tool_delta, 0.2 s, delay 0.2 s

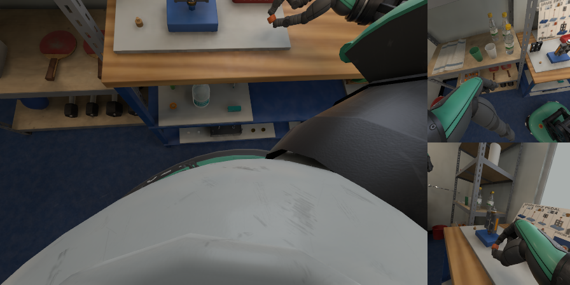R 157 295 358, -71 70 -1, -55 -55 63, 2, tips 15 35 124, 16 59 126, 7 45 64, -10 42 57, -21 41 52. L -467 36 87, 40 91 -14, 33 -29 -90, 96, tips 15 12 123, 21 -106 124, 4 -106 125, -13 -107 122, -28 -104 102. Base. Head -28 69. Camera 1245, 7 97 24, 100 -7 0

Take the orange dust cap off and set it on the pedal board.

R488515494494496501498t501507498i501493498m500500501r500500500l500500500 L500500500 B500500500
